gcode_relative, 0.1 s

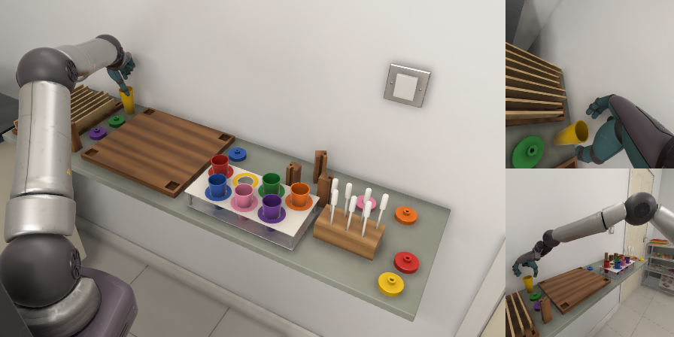R 815 243 104, 28 -9 -96, 81 55 19, 60, tips 15 9 125, 24 84 125, 6 84 126, -10 40 66, -21 39 59. Base. Camera -289 -422 762, 76 18 -63, 23 -97 -1

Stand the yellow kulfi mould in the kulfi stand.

G91 G1 X-0.7 Y0.1 Z-6.9 A0.0 B0.0 C0.0 S52.6
M100 (thumb) 0.1 2.7 0.0
M100 (index) 0.0 -2.7 0.0
M100 (middle) 0.0 -2.7 0.0
